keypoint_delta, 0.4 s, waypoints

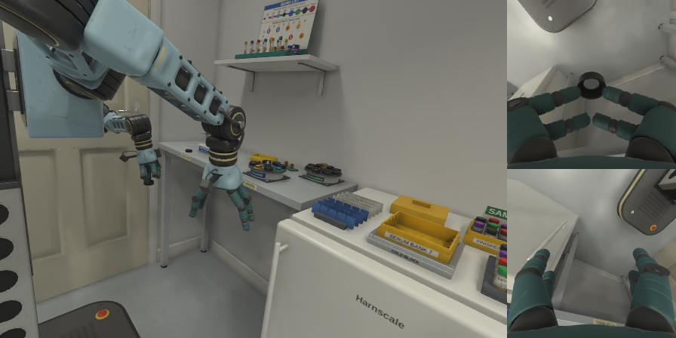R -46 255 542, 4 99 17, -96 -1 27, 112, tips 19 -66 131, 19 66 131, -19 66 131, -19 -66 131. L -343 326 913, 26 96 6, -23 0 97, 24, tips 19 20 110, 19 -20 109, -19 -9 104, -19 9 104. Base. Camera 1130, 3 25 97, 99 -11 0

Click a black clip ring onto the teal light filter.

R501395500t500500500i500500500m500500500r500500500 L500396500504500484497500514t500492496i500512492m500500500r500500500
